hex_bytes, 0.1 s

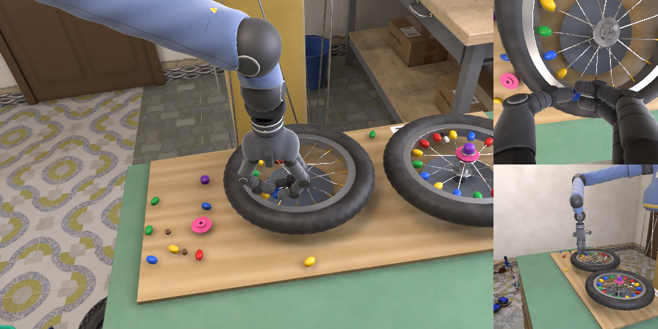R -13 677 653, 2 100 2, 100 -2 -10, 3, tips 0 -15 159, 15 7 158, -15 14 161. Camera 789, -8 67 74, 99 11 0

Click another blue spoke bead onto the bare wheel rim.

8018067FC800800800FFF800800800800800800800800800
